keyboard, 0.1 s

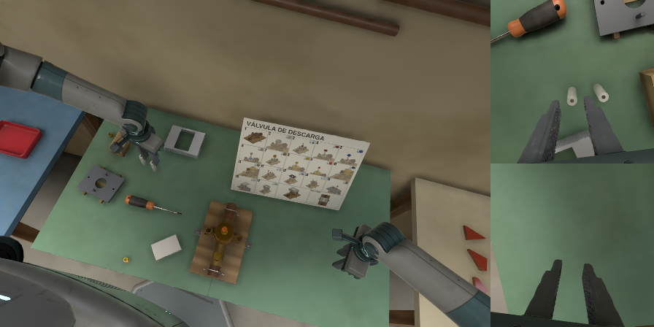R 377 889 133, 0 100 0, 48 0 88, 31. L -243 949 477, 1 100 0, -88 0 47, 34. Base. Camera 1037, 9 89 45, 100 -10 0

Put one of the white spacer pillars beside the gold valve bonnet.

L> f8
